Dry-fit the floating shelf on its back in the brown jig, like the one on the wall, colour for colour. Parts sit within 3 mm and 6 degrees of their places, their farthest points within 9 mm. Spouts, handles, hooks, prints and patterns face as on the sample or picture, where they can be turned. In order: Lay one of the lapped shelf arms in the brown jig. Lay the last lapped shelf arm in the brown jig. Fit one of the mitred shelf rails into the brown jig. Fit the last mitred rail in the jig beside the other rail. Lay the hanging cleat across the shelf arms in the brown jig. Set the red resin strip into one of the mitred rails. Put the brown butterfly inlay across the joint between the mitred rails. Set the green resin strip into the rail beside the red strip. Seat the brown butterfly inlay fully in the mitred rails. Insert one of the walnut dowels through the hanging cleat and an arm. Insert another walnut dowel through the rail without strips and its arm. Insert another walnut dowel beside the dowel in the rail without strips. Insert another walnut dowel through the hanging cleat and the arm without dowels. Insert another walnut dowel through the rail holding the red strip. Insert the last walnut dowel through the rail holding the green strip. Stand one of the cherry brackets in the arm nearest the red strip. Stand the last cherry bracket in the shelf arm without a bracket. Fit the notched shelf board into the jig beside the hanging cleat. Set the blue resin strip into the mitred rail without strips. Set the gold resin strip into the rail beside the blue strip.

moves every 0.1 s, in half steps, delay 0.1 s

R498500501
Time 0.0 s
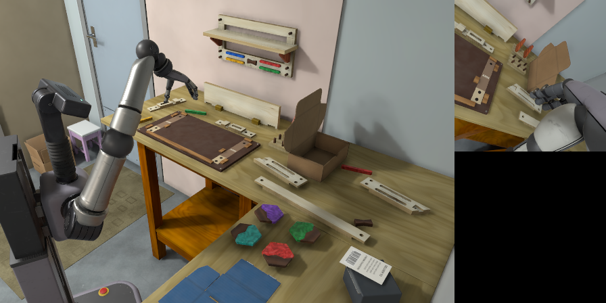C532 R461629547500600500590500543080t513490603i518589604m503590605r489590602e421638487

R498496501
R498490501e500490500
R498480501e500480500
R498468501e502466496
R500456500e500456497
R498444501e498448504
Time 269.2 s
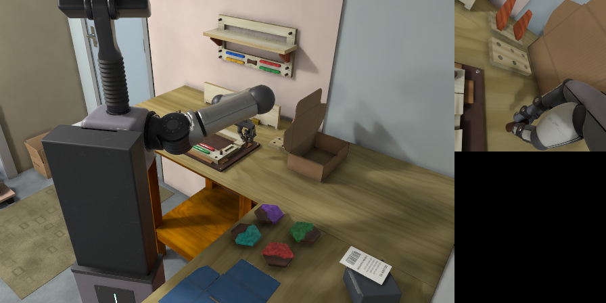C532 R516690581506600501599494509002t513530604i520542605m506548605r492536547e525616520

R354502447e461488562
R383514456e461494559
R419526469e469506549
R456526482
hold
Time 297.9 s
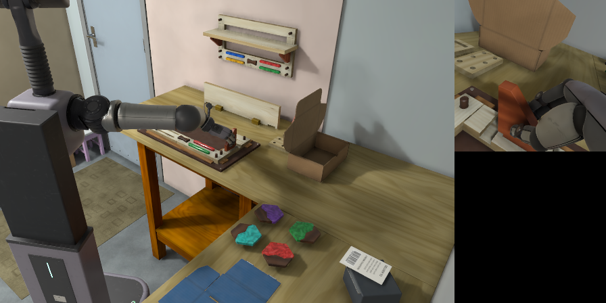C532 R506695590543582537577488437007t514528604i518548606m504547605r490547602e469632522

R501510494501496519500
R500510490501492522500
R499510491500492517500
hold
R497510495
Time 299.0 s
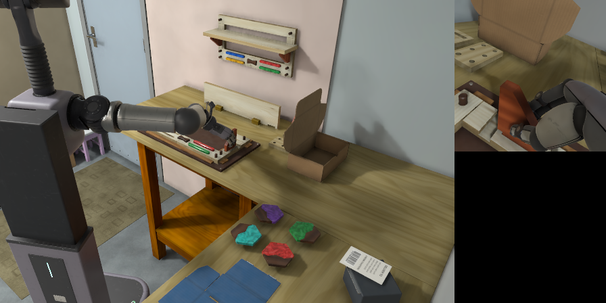C532 R506696590533586539580497440007t514528604i518548606m504547605r490547603e469635516

R496522491506498498500
R494524492506500498500
R494526492504500499500t504539476i498475486
hold
R495524496500500500500
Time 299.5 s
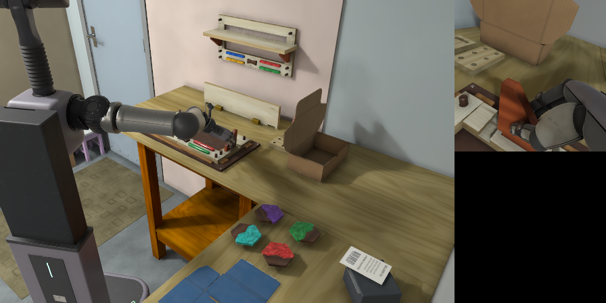C532 R506696589535582545581497441006t516529604i518548606m505547605r490546602e468637513

hold
hold
hold
hold
R493524497
R492526499
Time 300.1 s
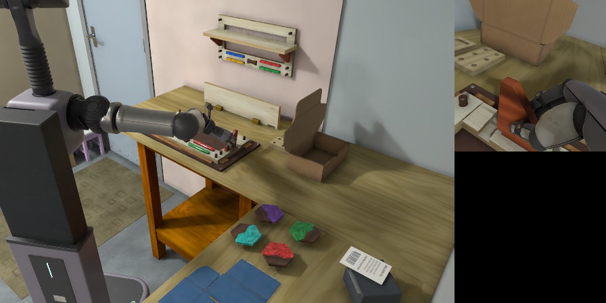C532 R506697589536581545581497441006t517529604i519549606m505548605r490546602e468637513

R490530500
R493532500
R494534499
R494536499
hold
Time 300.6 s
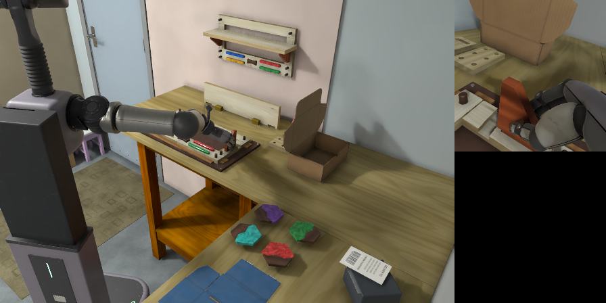C532 R505698589537581546581496441006t517529604i519549606m505548605r490547603e468637514

hold
R497528500
R497522502
hold
hold
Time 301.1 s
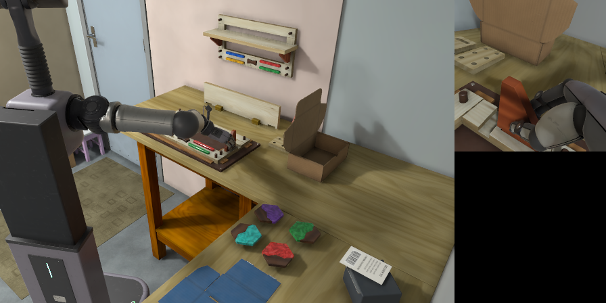C532 R505698589537581545581496441006t517529604i519549606m505548605r490547603e468637514

R497522502
hold
hold
R498520501
R500518503
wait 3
R498520501t500521491i498486494m499493497r500497499
Rt501500500i500499500m500499500r500499500
Rt500499500i500501500m500501500r500501500
R500514503t500497500i500502500m501503500r500503500
R500488503t499497500i500504500m501504500r500504500
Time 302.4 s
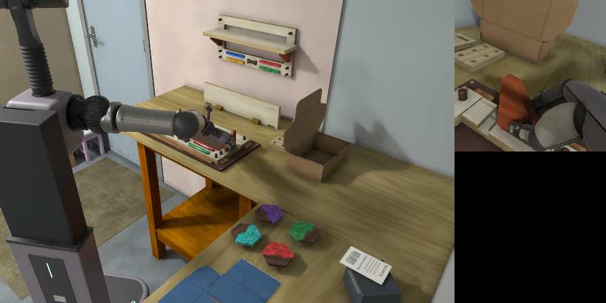C532 R505699589536582545581497441010t518527604i519550606m505549606r490548603e468637514

R498466501t498494500i500509500m500508500r500511500
R498442501t497486500i500516499m499515500r500517500
R497424500t497487500i499514499m499514500r500512500
R497410500t497491500i499509499m499509500r500510500
R497400500i499503500m499504500
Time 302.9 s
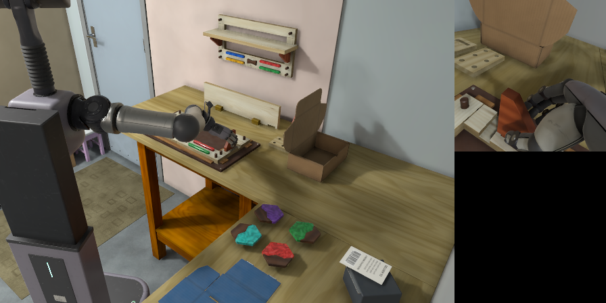C532 R505692589535582544581497441036t515515604i519565606m505563605r490563603e468639511

R498386501
R497380500
R497390500
R497412500
R497444500
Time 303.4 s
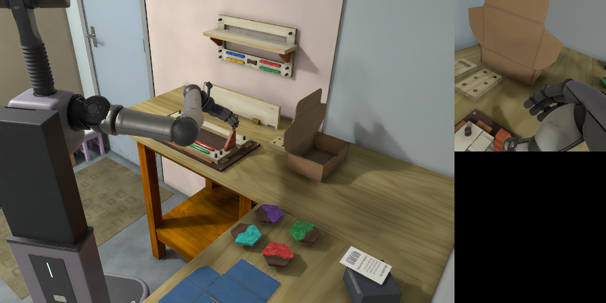C532 R505671589535582544581497441043t513511604i518568605m504567605r490567602e467640508

hold
R498488501500500500500
hold
hold
hold
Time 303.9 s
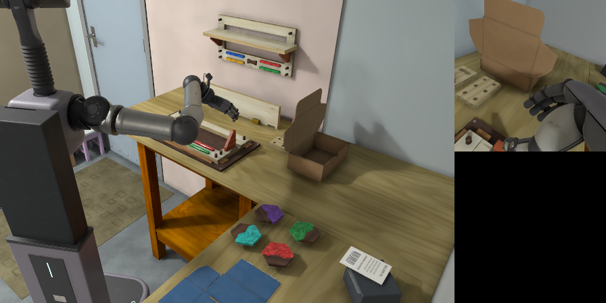C532 R505664589535583544581498441043t513511604i518568605m504567605r490567602e467639509

hold
B500499501
B503493505
B509482514
B515469525
B520458534
